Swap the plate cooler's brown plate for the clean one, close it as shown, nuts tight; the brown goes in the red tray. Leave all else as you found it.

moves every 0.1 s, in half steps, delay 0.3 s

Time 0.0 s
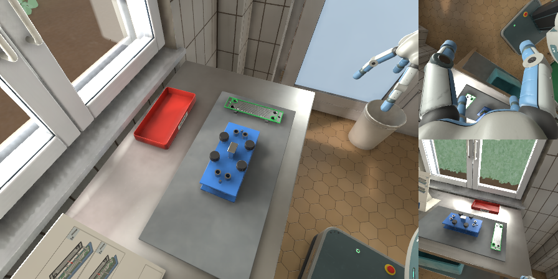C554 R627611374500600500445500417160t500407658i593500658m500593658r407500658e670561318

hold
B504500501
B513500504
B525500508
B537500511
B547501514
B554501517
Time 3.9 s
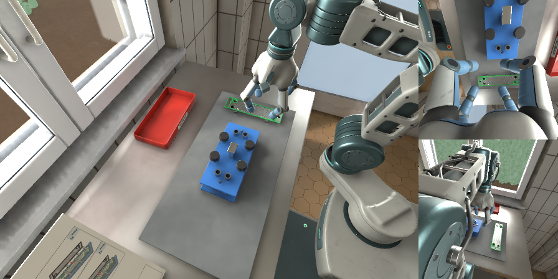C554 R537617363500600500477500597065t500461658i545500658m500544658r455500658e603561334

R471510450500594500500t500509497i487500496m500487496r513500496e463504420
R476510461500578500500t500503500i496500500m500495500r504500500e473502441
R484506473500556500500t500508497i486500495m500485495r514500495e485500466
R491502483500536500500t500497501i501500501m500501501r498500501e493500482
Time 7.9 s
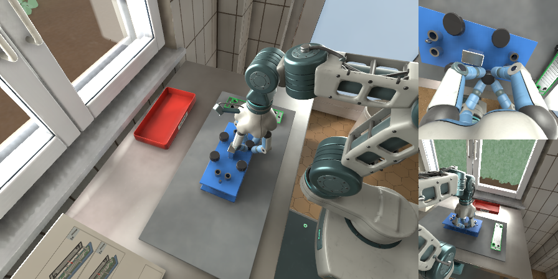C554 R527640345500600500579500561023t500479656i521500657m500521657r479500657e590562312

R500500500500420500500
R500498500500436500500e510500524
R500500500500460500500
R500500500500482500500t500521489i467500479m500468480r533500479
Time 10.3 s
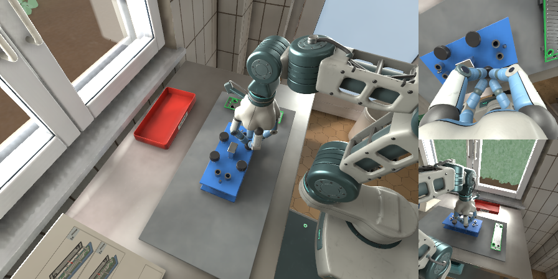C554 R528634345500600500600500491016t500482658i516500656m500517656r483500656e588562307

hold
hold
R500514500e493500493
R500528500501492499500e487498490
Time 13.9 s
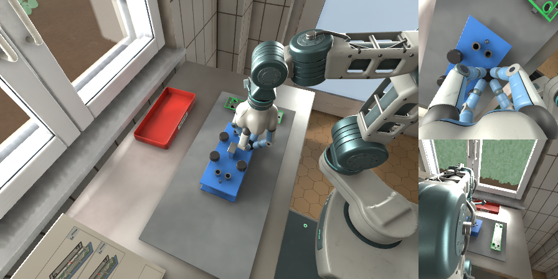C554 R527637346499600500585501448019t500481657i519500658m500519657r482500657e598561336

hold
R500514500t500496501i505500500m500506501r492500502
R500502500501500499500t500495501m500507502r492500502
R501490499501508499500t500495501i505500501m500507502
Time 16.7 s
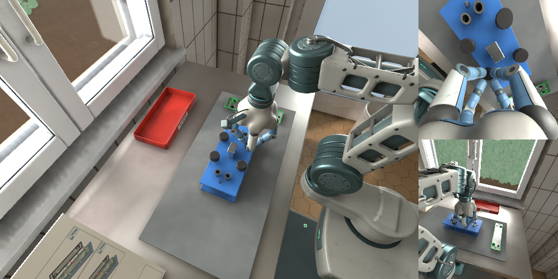C554 R528636345500600500530500595018t500481657i518500657m500518657r481500657e592562313

R500500500501622499500
R499500499500620500500
R500500500501620501500
R501500501500612500500
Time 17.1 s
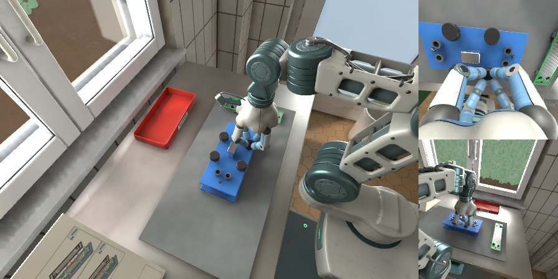C554 R528636345500600500597500525018t500481657i518500657m500518657r481500657e587562305

R500500500500570500500
R500500500501526499500
R500500500
hold
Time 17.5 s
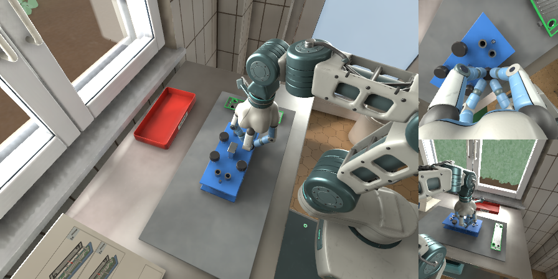C554 R528636345500600499589500455018t500481657i518500657m500518657r481500657e584562301

R500502500
R500512500
R500522500500490500500e493498496
R500518500500450500500
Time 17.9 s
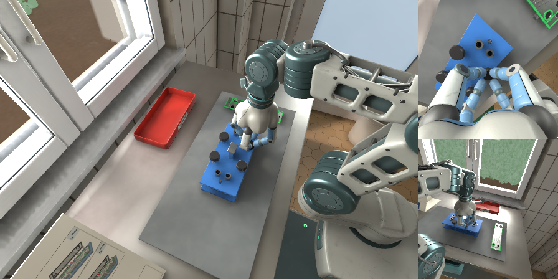C554 R528636345500600500587500450018t500481657i518500657m500518657r481500657e583562300

R500514500500406500500i501500501
R500514500499382499500t500499501
R500514500499378499500i501500501
R500514500499378499500m500501501r499500501
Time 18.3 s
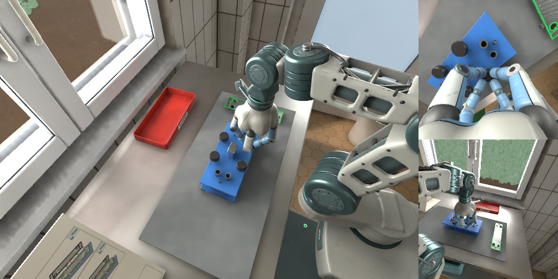C554 R528637345500600501596501473018t500482657i518500657m500518657r482500657e583561300

R500514500499376499500
R500514500500376500500i502500501
R500514500500378500500e521502536
R500514500500378497500r499500502
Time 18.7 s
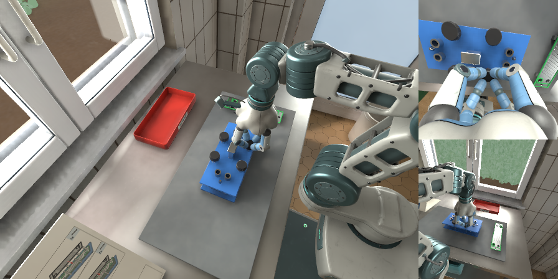C554 R527637346500600500574500567018t500482657i518500657m500519657r481500657e587562306

R500514500500378497500
R500514500499378499500m500501501
R501514501499378499500
R500514500499378499500t500498501
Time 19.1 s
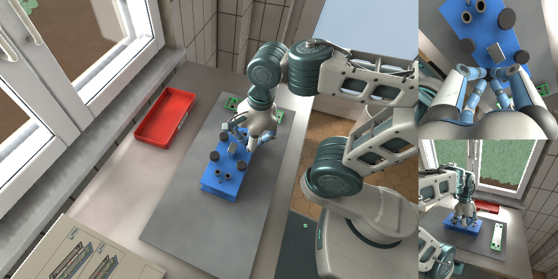C554 R527637345500600501505499600018t500482657i518500657m500519657r482500657e591562312

R500514500499378499500
R501514501500376500500
R500514500500376500500i502500501
R500514500499378499500
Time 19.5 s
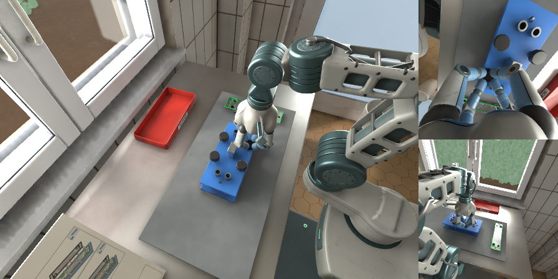C554 R527637345500600500425500566018t500481657i519500657m500519657r482500658e594562318

R500516500500378497500r498500501e505496538
R500514500501378499500
R501514501499378499500
R501514501499378499500
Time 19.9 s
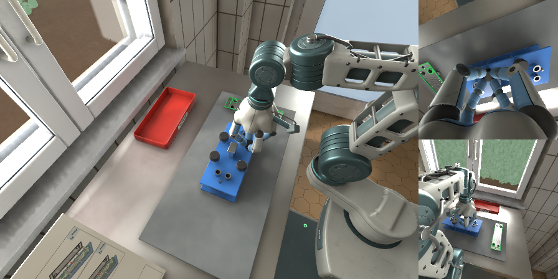C554 R527637345500600500402500482018t500481657i519500657m500518657r482500658e596562324

R501514501499378499500
R500514500500378500500
R500514500501376499500
R500514500501376499500t500499501m500502501
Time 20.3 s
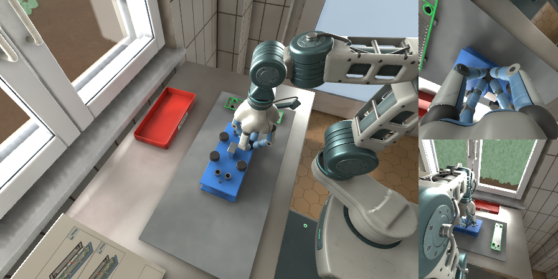C554 R527637345500600500453500412018t500481657i519500657m500518657r482500658e597561330

R500514500500378497500
R500514500499378499500r498500501
R500514500499386499500
R500514500500428500500
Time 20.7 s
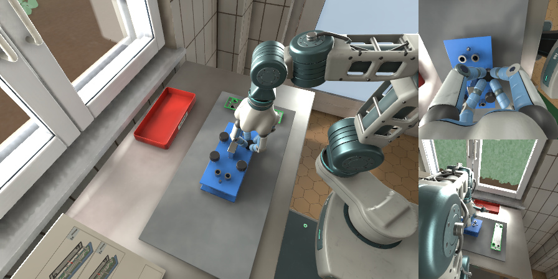C554 R527637345500600500540501408018t500481658i519500657m500519657r482500658e598561334

R500516500500472500500
hold
Ri502500502r497500501
R500512500t500495501i505500502m500505501r494500501
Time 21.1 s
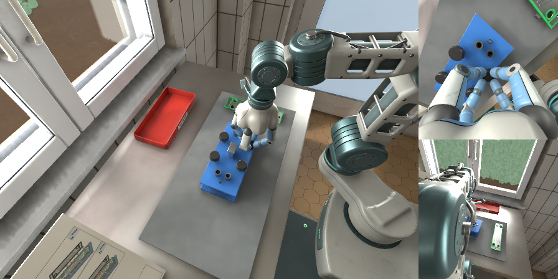C554 R527637345499600500588501452019t500481658i519500657m500519658r482500657e598561336

R500502500t500495500i506500501r493500500
R500492500500508497500t500495500m500506501
R500488500500550500500m500503500r498500500
R500494500500594500500t500501500i499500499m500499499r502500500
R500500500500616500500i498500499
